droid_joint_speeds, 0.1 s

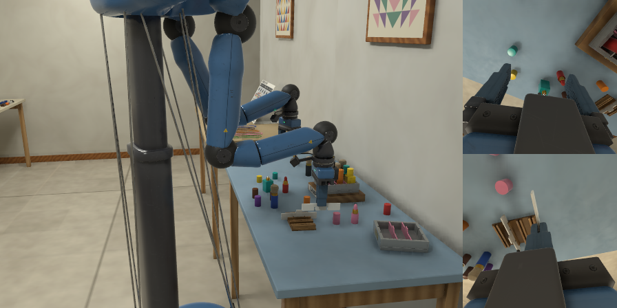R joints 17 -13 117 0 -104 9, 340 -293 104, 0 0 -100, -43 -90 0, 2. L joints -10 15 95 0 -110 10, 513 139 162, 0 0 -100, 0 -100 0, 94. Torso joints 786. Base. Camera -488 -1294 625, 44 86 -27, 89 -46 -1

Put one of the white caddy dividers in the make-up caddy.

[0.43, 0.64, -0.59, 0.08, -0.08, -0.24, 1.00, 0.00, -0.01, 0.02, 0.00, 0.00, 0.00, 0.00, 0.000, 0.000, 0.000, 0.00]
